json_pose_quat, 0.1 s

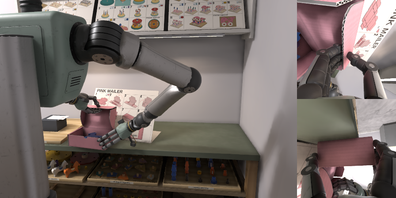R 482 -53 40, 13 84 -53, -99 15 1, 126, tips 0 -81 142, 23 69 147, 0 74 147, -23 73 147. L 564 47 188, 77 -44 -46, 49 -6 87, 0, tips 0 8 143, 23 -4 144, 0 -6 147, -23 -10 148. Base. Camera -631 -543 508, 95 23 -21, 24 -97 -2
{"right": {"position": [0.482, -0.053, 0.040], "rotation": [0.366, -0.569, 0.665, 0.317], "gripper": 0.126, "thumb": [0.000, -0.081, 0.142], "index": [0.023, 0.069, 0.147], "middle": [0.000, 0.074, 0.147], "ring": [-0.023, 0.073, 0.147]}, "left": {"position": [0.564, 0.047, 0.188], "rotation": [0.471, 0.696, 0.498, 0.214], "gripper": 0.000, "thumb": [0.000, 0.008, 0.143], "index": [0.023, -0.004, 0.144], "middle": [0.000, -0.006, 0.147], "ring": [-0.023, -0.010, 0.148]}, "base": [0.000, 0.000, 0.000]}

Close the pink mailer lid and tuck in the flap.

{"right": {"position": [0.483, -0.052, 0.040], "rotation": [0.366, -0.570, 0.664, 0.315], "gripper": 0.121, "thumb": [0.000, -0.069, 0.147], "index": [0.023, 0.061, 0.149], "middle": [0.000, 0.069, 0.148], "ring": [-0.023, 0.067, 0.149]}, "left": {"position": [0.556, 0.048, 0.192], "rotation": [0.443, 0.708, 0.521, 0.180], "thumb": [0.000, 0.005, 0.141], "index": [0.023, -0.003, 0.143], "middle": [0.000, -0.004, 0.146], "ring": [-0.023, -0.006, 0.146]}}
